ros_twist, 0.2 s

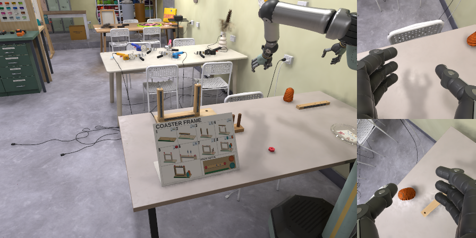R 505 -587 1111, 56 -27 -79, -78 -51 -37, 58, tips 0 -39 145, 23 37 146, 0 37 147, -23 37 147. L 672 -24 1090, 53 -40 -75, -61 -79 -1, 57, tips 0 38 145, 23 -37 147, 0 -37 147, -23 -37 147. Base. Camera -342 1344 1594, 72 -50 -49, -57 -82 1

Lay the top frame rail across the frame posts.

right_twist: {linear: {x: 0.000, y: 0.000, z: 0.000}, angular: {x: 0.00, y: 0.00, z: 0.00}}
right_gripper: {position: 0.058}
right_thumb: {thumb_x: 0.000, thumb_y: 0.000, thumb_z: 0.000}
right_index: {index_x: 0.000, index_y: 0.000, index_z: 0.000}
right_middle: {middle_x: 0.000, middle_y: 0.000, middle_z: 0.000}
right_ring: {ring_x: 0.000, ring_y: 0.000, ring_z: 0.000}
left_twist: {linear: {x: 0.000, y: 0.000, z: 0.000}, angular: {x: 0.00, y: 0.00, z: 0.00}}
left_gripper: {position: 0.058}
left_thumb: {thumb_x: 0.000, thumb_y: 0.000, thumb_z: 0.000}
left_index: {index_x: 0.000, index_y: 0.000, index_z: 0.000}
left_middle: {middle_x: 0.000, middle_y: 0.000, middle_z: 0.000}
left_ring: {ring_x: 0.000, ring_y: 0.000, ring_z: 0.000}
cmd_vel: {linear: {x: 0.028, y: -0.073}, angular: {z: 0.05}}
